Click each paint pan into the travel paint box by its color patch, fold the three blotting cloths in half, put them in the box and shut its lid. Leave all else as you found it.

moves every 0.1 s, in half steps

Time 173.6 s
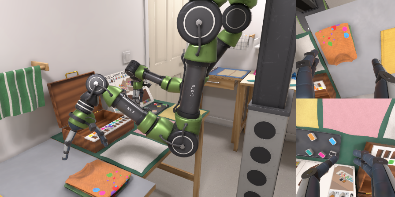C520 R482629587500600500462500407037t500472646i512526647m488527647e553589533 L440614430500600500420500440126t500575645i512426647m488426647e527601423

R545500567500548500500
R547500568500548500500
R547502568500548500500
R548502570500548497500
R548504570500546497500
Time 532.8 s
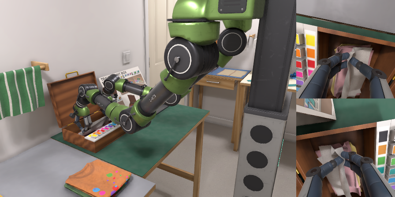C520 R436645566505600496579494439000t500486642i512497643m488499644e528598529 L410646526506600496412507547000t500518643i512501645m488501643e484599460

R525526485489500485500 L525526485489500485500
R520524489492500488500 L519524488493500487500
R516520491495500491500 L516518491495500491500
R513516491 L513516491
R512510492497500497500 L512510492
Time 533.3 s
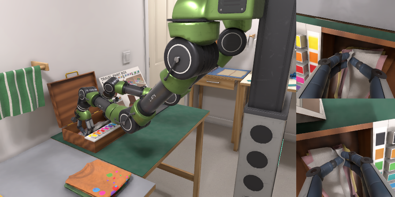C520 R440651564514599491578484440000t500486642i512497643m488499644e528597529 L415651524514599491413517546000t500518643i512501645m488501643e484599460

hold
hold
hold
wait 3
R504498499t500518492i500488493m500486493 L501498499499500499500t500478490i500515491m500513493
R504500499501500499500t500510497i500500498m500499498 L500498497t500487496i500502497m500500498
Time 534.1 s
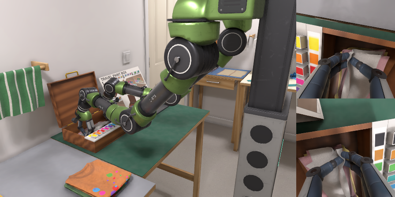C520 R440651563514599490578483440000t500486642i512497643m488499644e528598529 L415652524514599491413517546000t500518643i512501645m488501644e484599460

Rt500499502i500515502m500514502 Lt500497501i500486501m500486502
R503498500t500495503i500520503m500519502 L500496497t500502503i500482502m500481503
Rt500492504i500520503m500519502 Li500482502m500482503
R501494499i500511502m500511502 L501494499i500489501m500490502
Rt500498501m500504501 Lt500501500i500496500
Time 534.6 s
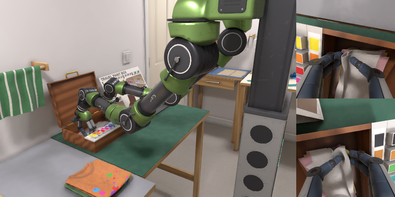C520 R441651563515598491578483440020t500481646i512518647m488518646e528598529 L415652523515598490413518546019t500519646i512483646m488482647e484599460

R501494499i500499500 L503494500m500501500
R503492497i500499500m500499500 L503492500m500501500
R503488497 L504488499
R506482497 L503482497
R504476499501500501500 L504476496
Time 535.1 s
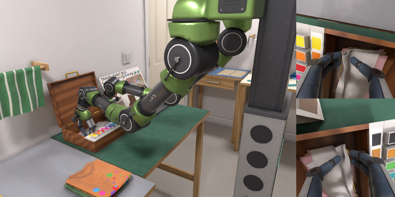C520 R441650563515598491578483440020t500481646i512518647m488518647e528598529 L415650523515598490413518546020t500519645i512482646m488482647e484599460

R504466499501500504500 L503466497503498503500
R501458499504500507500 L501458499505500506500
R499450501508500512500 L499450501508500512500
R493448504511500517500 L493446504511500517500
R488450508512500519500 L488450508512500519500
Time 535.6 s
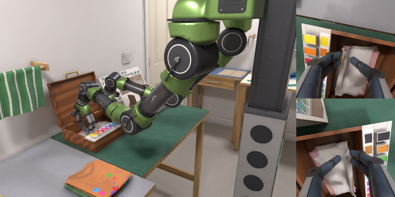C520 R440642564509599495579490439020t500481646i512518647m488518647e530600528 L414642524510599494412511546020t500519645i512482646m488482647e485601459

R486456508512500519500 L484456509512500519500
R490470507509500513500 L488470508508500514500
hold
R499492501
R500496500
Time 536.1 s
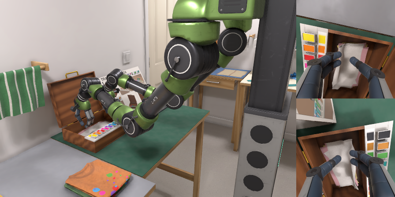C520 R438636565500600500579500439020t500481646i512518647m488518647e531601527 L412636525500600500411501546020t500519645i512482646m488482647e486602458

hold
hold
R496500501501502510500t500506500i500495500m500495500 L499500501t500509500i500492500m500491500
R490500504502502517500 L494502503t500515500i500485500m500485500
R483502505503502524500t500506500i500495500m500494500 L488506505
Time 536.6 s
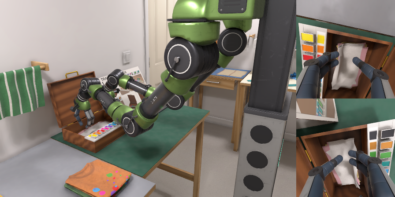C520 R436636566495600501578505438012t500485646i512514647m488515647e532602526 L411637526500600500411501546039t500529646i512473647m488473647e486602458

R479504506505502526500t500506500i500494500m500494500 L488510505
R474508508505502526500t500506500i500495500m500494500 L487512507
R470508509505502526500t500506500i500494500m500494500 L488516505
R470510509503502527500t500505500i500494500m500494500 L490520504
R467512509503502527500t500502499i500498499m500498499 L491524503
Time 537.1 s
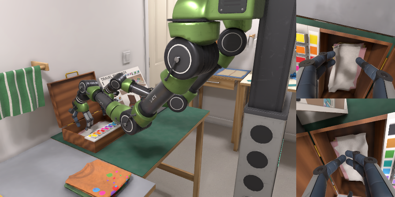C520 R430638568477597504575521437000t500493646i512507647m488507647e536605526 L408640527501600500411501546050t500534645i512467646m488467647e485600459

R466514510505504528500t500507497i500494498m500494498 L494526503
R466518510506504527500t500513494i500491496m500490496 L496528501501500501500
R468522510506502527500t500516492i500488495m500488495 L497528503
R470524509505502526500t500508496i500494497m500493497 L499528501
R473526509503502527500t500501500i500499500m500499500 L499528501
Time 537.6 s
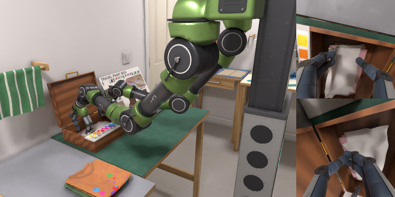C520 R423642570461592508569535437000t500498644i512504646m488504646e538607525 L407645528500600500411500546050t500534645i512467646m488467647e484600459

R474528508505502526500t500500501 L500528500
R479530506504502519500t500501500i500499500m500499500 L501526499
R480530505t500501500i500499500 L501526499
R484530504 L501524499
R486528502 L501522499
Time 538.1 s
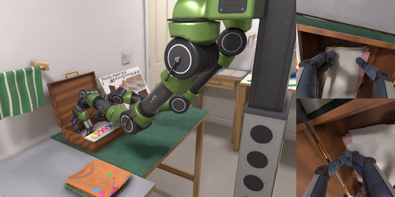C520 R418649571451586510564544437000t500496645i512505647m488505647e538607525 L407652528500600500411500546050t500534645i512467646m488467647e484600459

R490526501t500500499 L501518499
R494522500 L501516499
Lm500499500
R501506499t500502499i500498499m500498499
Lm500497500
